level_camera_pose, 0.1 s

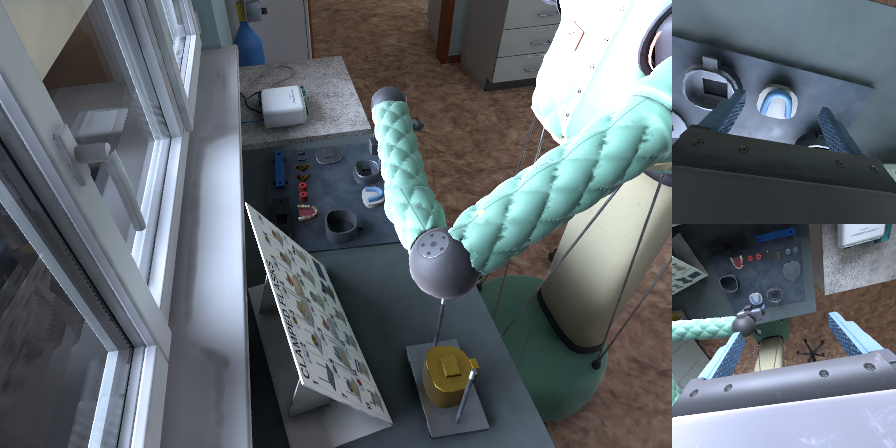R -37 273 1176, 0 100 0, -16 0 99, 110. L 103 784 1005, 0 100 0, 12 0 -99, 96. Camera 882, -3 69 72, 100 4 0
R491568544500600500484500599110 L526696501500600500512500401096

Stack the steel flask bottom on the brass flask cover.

L522696515500600500512500401096
